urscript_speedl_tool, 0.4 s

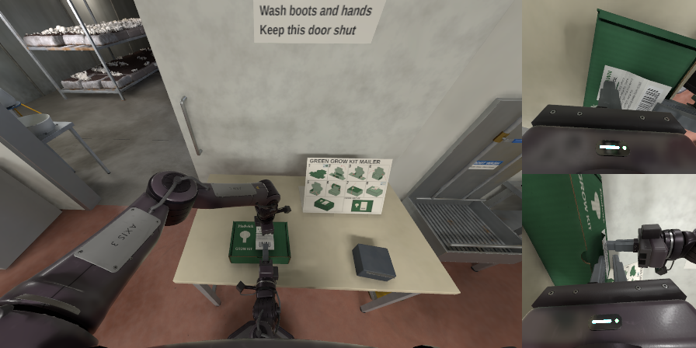R 18 713 289, 1 14 99, 0 -99 14, 13. L 19 725 380, 0 100 10, 16 10 -98, 0. Base. Head 0 45. Camera 820, 0 70 71, 100 0 0

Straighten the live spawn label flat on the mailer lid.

speedl(in_tool([0.000, 0.000, 0.000, 0.00, 0.00, 0.00]), a=5) # right
rq_move(225) # right
speedl(in_tool([0.000, 0.000, 0.000, 0.00, 0.00, 0.00]), a=5) # left
rq_move(255) # left
set_base([0.000, 0.000, 0.000])
set_head([0.00, 0.00])
